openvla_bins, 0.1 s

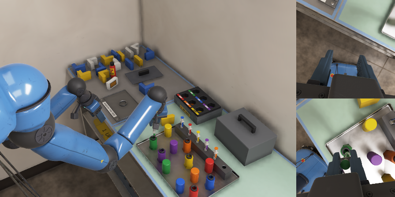R 27 106 1372, -4 53 85, 98 -12 13, 20. L -229 81 1397, 25 58 78, 74 41 -54, 50. Base. Camera 1104, -3 -78 -62

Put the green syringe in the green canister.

127 129 129 127 128 126 42 128 128 128 128 128 128 134 128 128 128
